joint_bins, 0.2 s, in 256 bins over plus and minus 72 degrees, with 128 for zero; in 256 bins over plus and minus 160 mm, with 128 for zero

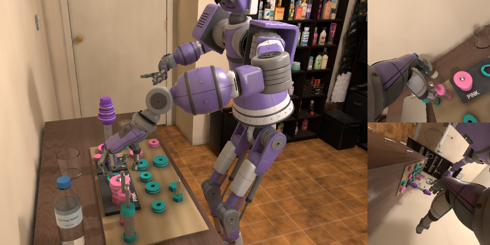R joints -42 56 37 107 -21 59 -14, 328 -352 204, 94 30 -15, -30 95 0, 96, tips 15 -12 123, 21 106 124, 4 106 125, -13 107 122. L joints 113 66 -108 84 77 -42 28, 577 393 195, 0 0 -100, -100 -1 0, 50, tips 15 -14 124, 24 -79 125, 6 -79 126, -10 -40 66. Torso joints 487. Base. Camera 666 1133 677, -30 -85 -42, -95 32 3

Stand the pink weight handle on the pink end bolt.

128 128 129 128 128 128 128 255 128 128 128 128 128 128 128 128 128 128 128 128 125 125 121 125 126 137 132 133 128 128 128 128 128 128 128 128 128 128 128 128 127 128 128 128
